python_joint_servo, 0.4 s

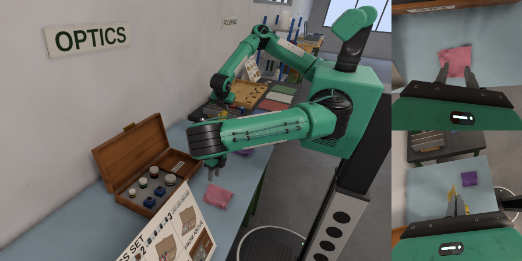R joints 114 3 -119 96 -73 98 -9, 518 -51 351, 2 -61 -79, -100 -3 0, 2. L joints 84 45 -121 118 -112 62 -115, 444 208 109, 0 -1 -100, -26 -97 1, 39. Torso joints 777. Base. Camera 154 1040 829, 38 -79 -48, -88 -46 6
right.servo_j([1.983, 0.044, -2.084, 1.681, -1.272, 1.717, -0.152])
right.gripper.move(0.002)
left.servo_j([1.475, 0.790, -2.106, 2.066, -1.953, 1.082, -2.009])
left.gripper.move(0.039)
torso.move(0.777)
base.move(0.000, 0.000, 0.000)

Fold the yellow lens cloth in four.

right.servo_j([2.020, 0.055, -2.063, 1.692, -1.237, 1.751, -0.168])
right.gripper.move(0.001)
left.servo_j([1.476, 0.792, -2.106, 2.074, -1.957, 1.085, -2.003])
torso.move(0.776)
